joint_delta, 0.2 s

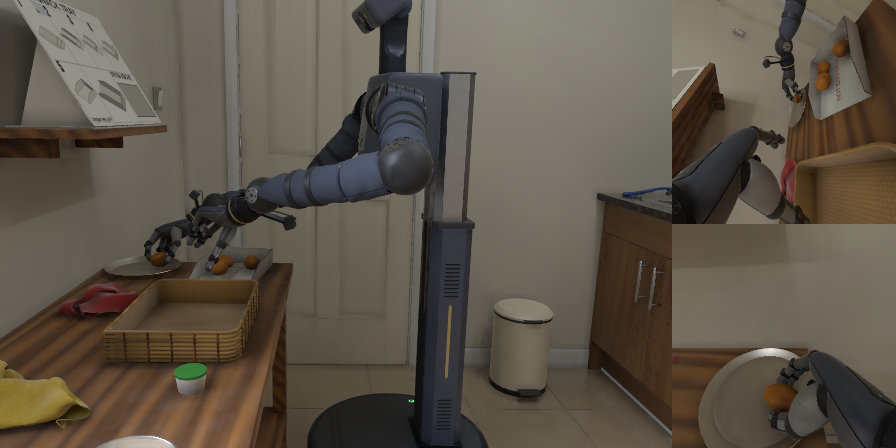R joints 37 19 -46 69 23 -33 69, 688 -73 28, 23 59 -77, 95 -29 7, 36, tips 15 21 124, 24 70 125, 7 74 125, -10 40 64, -21 39 58. L joints 13 74 -37 118 58 -19 -29, 500 277 130, 56 4 -82, -42 88 -25, 96, tips 15 12 123, 24 -105 124, 6 -106 126, -10 -40 67, -21 -39 60. Torso joints 702. Base. Camera 279 1444 430, -6 -98 -20, -100 6 1

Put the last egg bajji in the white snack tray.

R499502501505500497501484t501515497i499493498m500493499r500500497l501501497 Lt500500500i500500500m500500500r500500500l499500501
